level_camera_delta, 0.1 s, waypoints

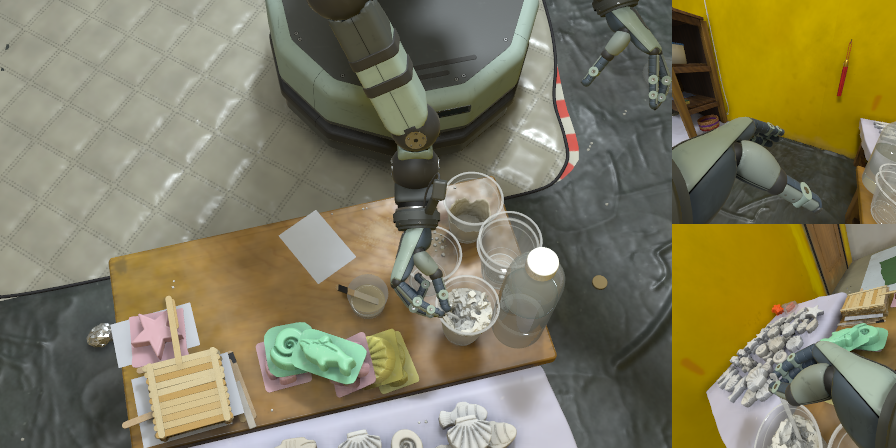R 105 1176 449, 61 24 -75, -79 24 -56, 0, tips 12 34 104, 19 44 105, 4 42 105, -9 36 47. L 373 1099 749, -31 62 -72, -88 10 47, 81, tips 13 10 103, 18 -89 104, 3 -89 105, -11 -90 102. Camera 1617, -3 90 44, 100 3 0

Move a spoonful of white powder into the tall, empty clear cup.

R502500500500501501501t500513495i499494497m500494496r500499501 L501499500500500500500
